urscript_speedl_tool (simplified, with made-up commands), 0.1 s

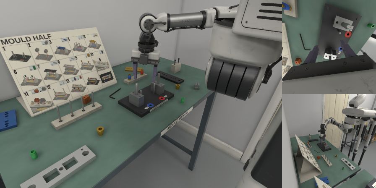R 27 315 678, -1 100 0, 97 1 -25, 72. Base. Camera 418, 2 51 86, 100 -4 0

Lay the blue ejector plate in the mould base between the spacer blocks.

speedl(in_tool([-0.085, -0.215, -0.010, -0.01, -0.01, -1.82]), a=5)
rq_move(88)
set_base([0.000, 0.000, 0.00])
